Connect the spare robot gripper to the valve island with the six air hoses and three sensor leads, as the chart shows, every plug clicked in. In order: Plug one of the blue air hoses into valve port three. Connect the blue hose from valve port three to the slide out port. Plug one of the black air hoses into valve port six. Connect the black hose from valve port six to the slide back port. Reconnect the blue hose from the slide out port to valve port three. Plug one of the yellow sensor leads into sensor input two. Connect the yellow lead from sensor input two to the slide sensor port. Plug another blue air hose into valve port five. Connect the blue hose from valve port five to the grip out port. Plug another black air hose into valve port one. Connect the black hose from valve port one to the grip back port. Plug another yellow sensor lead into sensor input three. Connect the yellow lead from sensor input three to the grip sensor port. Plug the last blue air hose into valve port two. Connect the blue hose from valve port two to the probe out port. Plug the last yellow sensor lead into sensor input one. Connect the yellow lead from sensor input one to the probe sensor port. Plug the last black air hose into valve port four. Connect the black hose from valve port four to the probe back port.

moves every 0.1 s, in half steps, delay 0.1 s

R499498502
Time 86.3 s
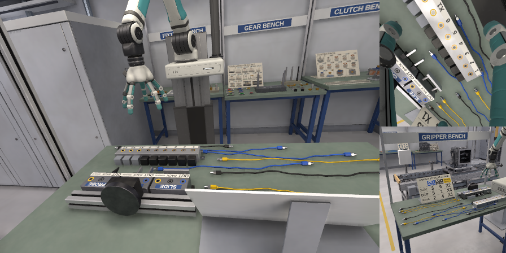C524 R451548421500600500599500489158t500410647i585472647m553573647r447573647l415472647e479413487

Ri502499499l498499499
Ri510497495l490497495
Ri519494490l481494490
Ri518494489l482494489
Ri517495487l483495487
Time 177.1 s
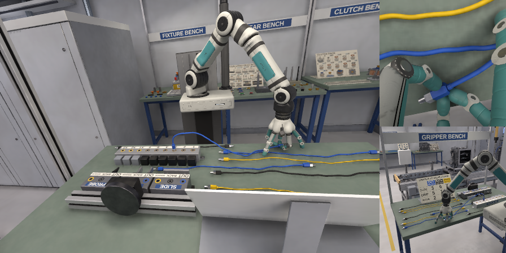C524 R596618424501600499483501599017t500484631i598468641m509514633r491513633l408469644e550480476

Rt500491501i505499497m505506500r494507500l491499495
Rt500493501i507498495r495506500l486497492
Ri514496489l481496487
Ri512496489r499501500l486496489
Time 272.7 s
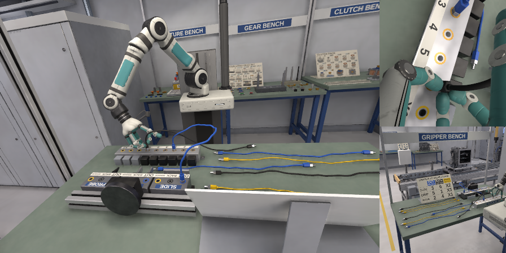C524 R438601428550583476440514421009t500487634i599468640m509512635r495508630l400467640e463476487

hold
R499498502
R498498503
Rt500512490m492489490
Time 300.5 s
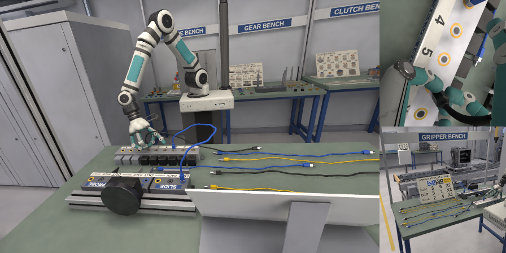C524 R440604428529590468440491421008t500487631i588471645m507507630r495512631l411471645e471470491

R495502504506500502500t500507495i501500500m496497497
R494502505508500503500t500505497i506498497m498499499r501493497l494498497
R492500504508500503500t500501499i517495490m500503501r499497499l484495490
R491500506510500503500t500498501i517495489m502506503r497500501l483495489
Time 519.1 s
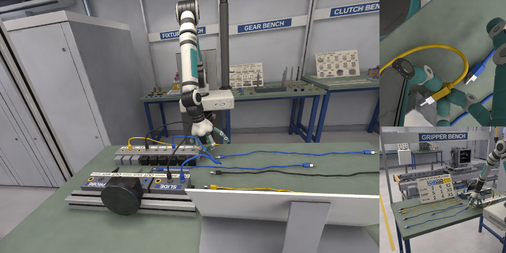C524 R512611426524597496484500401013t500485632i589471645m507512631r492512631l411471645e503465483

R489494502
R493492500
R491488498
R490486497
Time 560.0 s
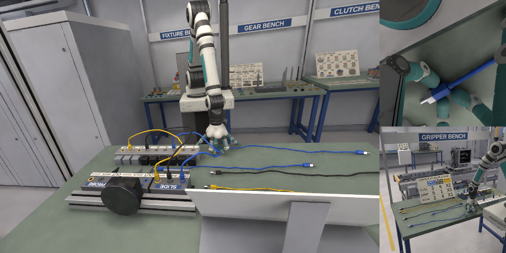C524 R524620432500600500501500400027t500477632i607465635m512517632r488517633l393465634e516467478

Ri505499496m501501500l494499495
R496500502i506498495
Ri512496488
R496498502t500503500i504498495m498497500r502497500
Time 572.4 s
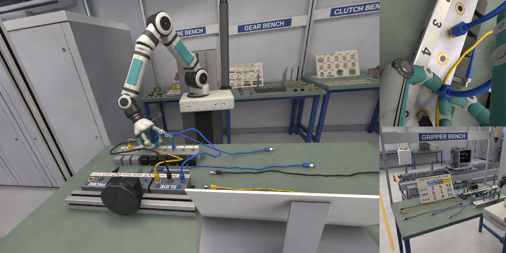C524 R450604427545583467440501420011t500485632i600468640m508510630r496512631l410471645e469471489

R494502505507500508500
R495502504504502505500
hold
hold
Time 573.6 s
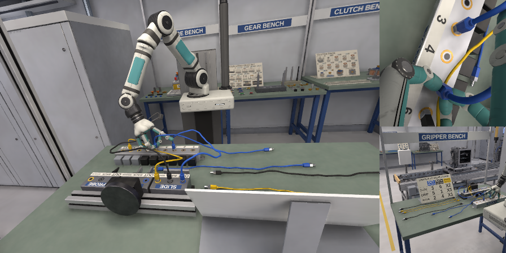C524 R449605427541587473440504420011t500485632i600468640m508510630r496512631l410470645e470471488

R499518504
R499520504
hold
R500516503
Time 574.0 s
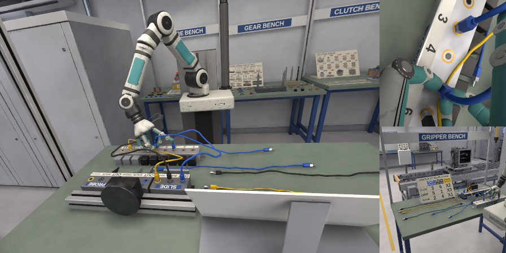C524 R449606427540587473440504420011t500485632i600468640m508510630r497512631l410470645e470472487

R500512503500500497500
hold
hold
hold
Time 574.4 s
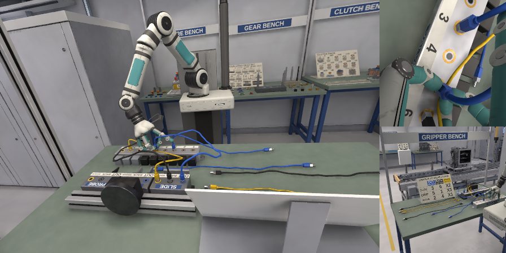C524 R449607427541588474440504420011t500485632i600468640m508510630r497512631l410470645e470472487

hold
R500508503t500518484r507485487
R499504504t500513489i504498497m493491493r504490492l492498496
R499498504500500500500t500502497m500501500r497500499l490497494
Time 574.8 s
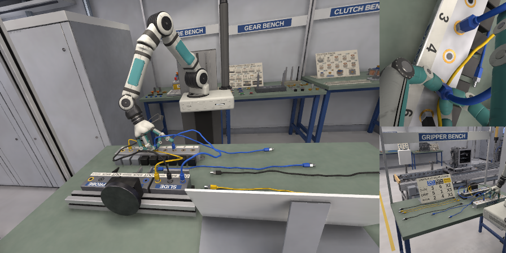C524 R449606427541588474440504420011t500485632i600468640m508510630r497512631l410470645e470472487

R499488504500500503500t500499500i510497492m502503502r495502501l481495488
R496472505501500508500t500495501i509497492m505507503r492505502l484495489
R492454504504500515500t500497501i509497492m503504502r494502502
R484440505510500523500t500494500i507498493m503505501r492504501l494498495
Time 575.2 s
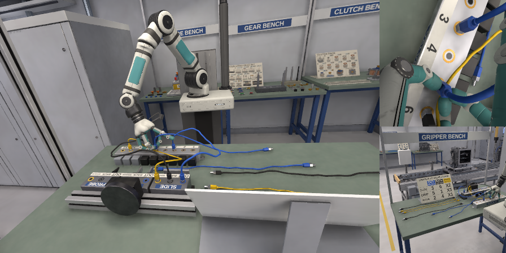C524 R449603428536590475440502420020t500482633i608465634m511515632r491515632l392465633e475468490

R477432510515500526500t500498500i507498493m501501500r495502500
R468432519519500527500t500496500i507498492m502503500r494505500
R461438531519498527500t500494500m504505500r494507500
R464448551516492522500t500491500i507498492m506507500r492510499
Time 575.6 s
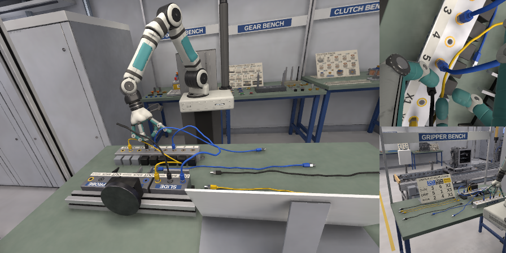C524 R442589431518597486440500420030t500477633i611463631m513518633r484519633l389464630e485462497

R474458568512486517500t500491501i506499492m506508501r492511500
R486472575509480512500i502500498r494509500l498499498
R496482572507478508500i500501500m502503500r498505500
R503490555504482505500i499500500r503498501
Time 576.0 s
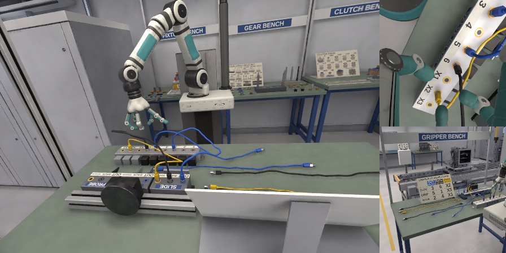C524 R437582445508600495450500413053t500468634i613464629m519526634r476531633l388464630e491458506

R505496536503486502500r504496501
R504498518502492501500i502499498r504496501
Ri502499498
hold
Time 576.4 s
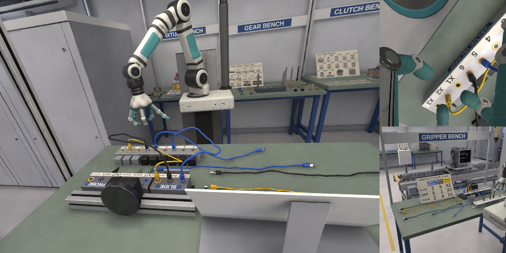C524 R438581452506600497458500409050t500467634i609465632m519526633r480528634l387463629e494457509

Ri504499496
hold
hold
R502500501i502499498
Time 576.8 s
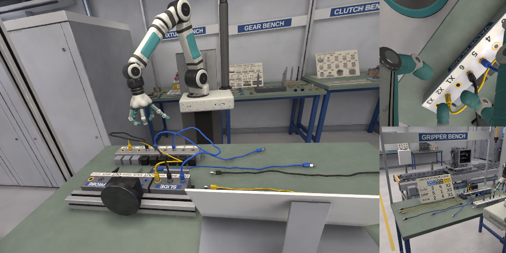C524 R438581452506600497458500409050t500467634i610465632m519526633r481527634l387463629e494457509

hold
hold
Ri504499496
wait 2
Ri503499497
R509500502t500501499r500499499
R526500499500498500500
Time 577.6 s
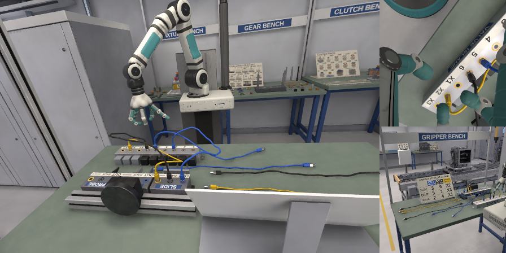C524 R438581452506600497458500409050t500467634i610465632m519526633r481527634l387463629e494457509

R552500497500494500500t500501500m499499500r500499500
R584502496500490503500t500503499i502499498m498497498r502498499l502501501
R611502496500488503500t500501500i503499497m499500500r500499500l500501500
R629502495500486503500t500503498i502499498m498498498r502497498l501501501
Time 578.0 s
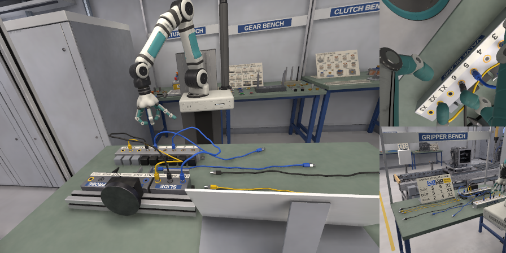C524 R452582451505600498462500407046t500469633i610464632m518525632r482525633l389464630e502456514

R635502494500484503500t500499500i503499497m500499500r501499500l499500499
R638502494500484503500m500499500r501499500
R638502494502484501500t500502499i501500499m498497499r502497499l502500502
R638502494502484501500t500501500i503499497m499500500r500499500l499499499
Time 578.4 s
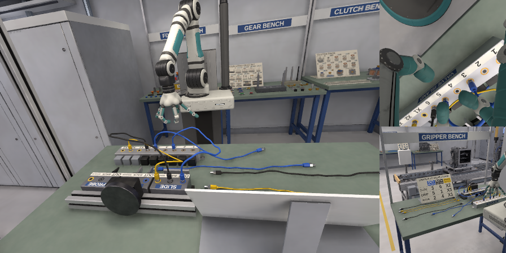C524 R481582449501600499473499404044t500469633i610464632m518524632r483524632l388464630e509455524

R636502490500484500500i502499497m499500500r501499500l500499500
R635504487501482498500t500505498i501500499m497495498r503496498l503501502
R633504483501476498500t500501500i503499497m501500500r500500501l499500500
R632504477500472497500t500503499i503499497m500499500r501499500l500501501
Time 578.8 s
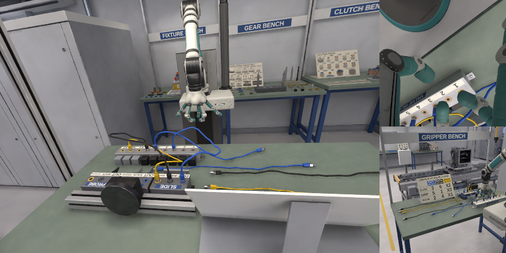C524 R514583446499600500489500401036t500473631i609465633m515521631r485521631l390464631e508455524

R624506476500464497500t500499502m501502502r499502502l497499498
R609506475501454496500i504499496
R592506474501442496500t500499501i503499497
R577508475500430497500
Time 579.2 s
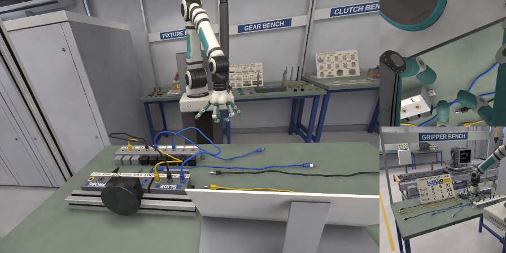C524 R536584441499600500516500401039t500473633i609465633m516523633r484522633l387463629e512455513

R565508474500424497500t500501500m500499500r500499500
R561508476500422497500
R558508476500422497500
R558508479501422498500
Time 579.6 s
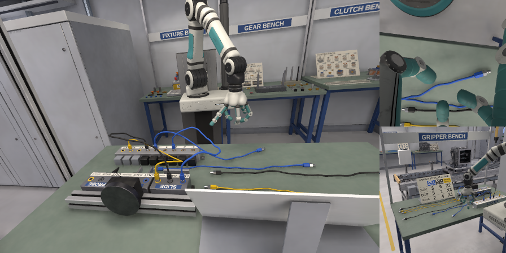C524 R550586436499600500567500425038t500473633i609465633m516522633r484522633l387463629e517457504

R558508479501422498500m499500500
R558508479498420499500
R557508478498420499500
R558506479500422500500
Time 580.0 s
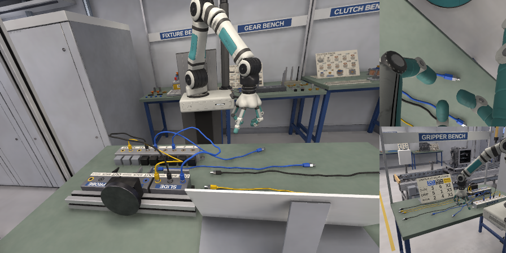C524 R563589431500600500597500476038t500473633i609465633m516522633r484521633l387463629e524460497

R558506479501422498500m500499500r501500500
R557508478500422497500
R553510480498422499500t500501499r501499499
R545514484498422499500t500503498i502499498m498498498r502497498l502501502
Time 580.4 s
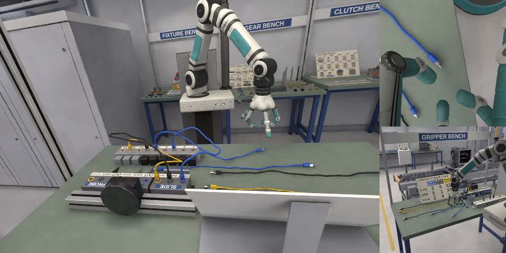C524 R576590425500600500594500533037t500473633i609465633m516521633r485521633l387463629e531464490

R530522487500420500500t500501500i504499497m499500500r500499500l500501500
R509532492500420500500t500502499i503499498m498498499r501498499l501501501
R492538497500424497500t500505498i499500501m497496498r503496498l505501504
R482540501500432497500t500500501i501499498m500500501r500500501l499499499
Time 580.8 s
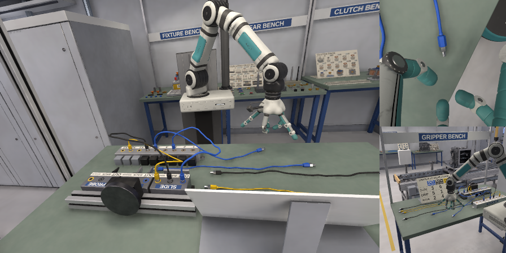C524 R581597423499600500559500581032t500476631i612464630m514520632r486519632l388464630e536468485

R479532502498446499500m501501501r499501501
R483524502500462500500i503499497
R490512503500478500500i502500498
hold
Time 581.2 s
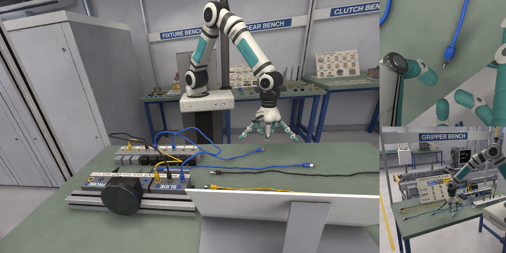C524 R578604423500600501526499597033t500476633i609464632m514520632r486519632l387463629e536470482

R498498503
Ri502499498
Ri505498495
hold
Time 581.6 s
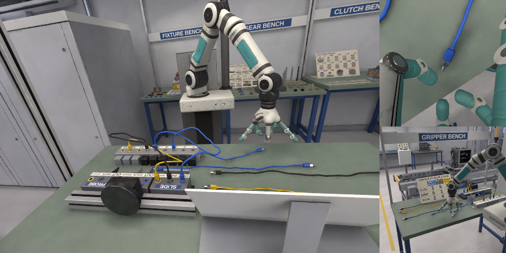C524 R578604423500600500525500597033t500475633i609465633m514520632r486520632l387463629e536469483

hold
Ri502499498
R498496503i502499498
hold
Ri504499496
hold
R497500500500496500500
R490508500500482500500i502499498
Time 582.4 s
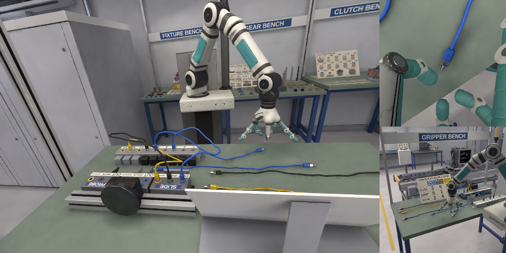C524 R577603423500600500525500597033t500475633i608465633m514520632r486520632l387463629e536469483

R481520498500466500500
R475530496498452499500
R471536495500446500500i504499496
R474540498500452500500
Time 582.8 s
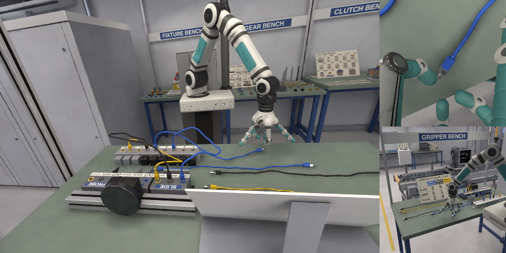C524 R574609422500600500497500600033t500475633i608465634m514520632r486520632l387463629e536471479

R481540498498464499500i503499498
R490536500498480499500i505499496
R494530501i504499496
R499522502
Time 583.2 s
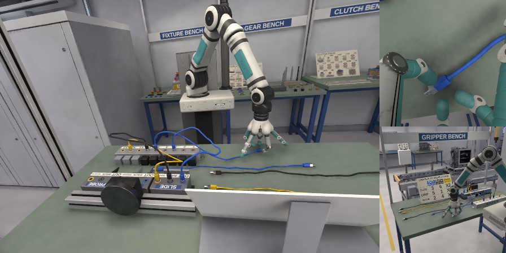C524 R571617421500600500475500597033t500475633i611464631m514520632r486520632l387463629e537475475

R499512502t500502499m499499500r501499500
Rt500505499m498496500r503496500
R498500503t500505500
R499498502500500500500t500504500m497496500r503496500
